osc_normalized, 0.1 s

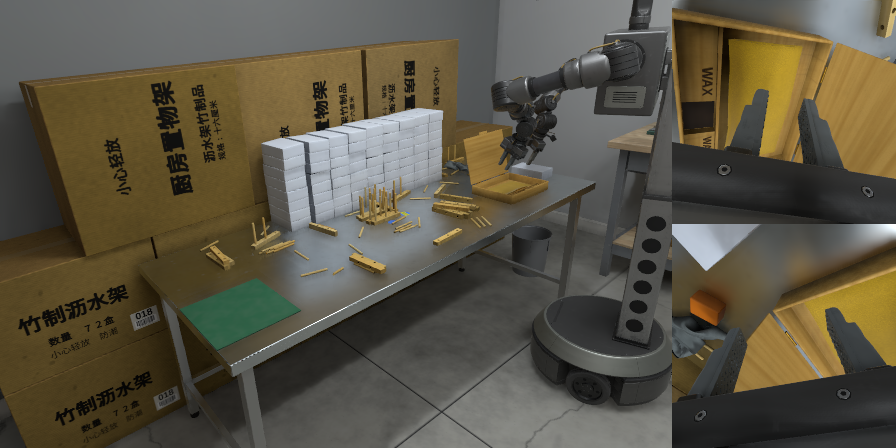R 469 -320 887, 41 -7 -91, -71 60 -37, 71. L 488 -38 924, 43 -16 -89, 84 -30 46, 28. Base. Camera -90 2067 1549, 55 -74 -39, -82 -57 -7

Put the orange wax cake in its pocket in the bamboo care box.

[0.082, -0.118, 0.060, 0.083, 0.001, -0.115, -0.42, 0.003, -0.001, 0.025, 0.000, 0.000, 0.000, 0.49, 0.000, 0.000, 0.000]
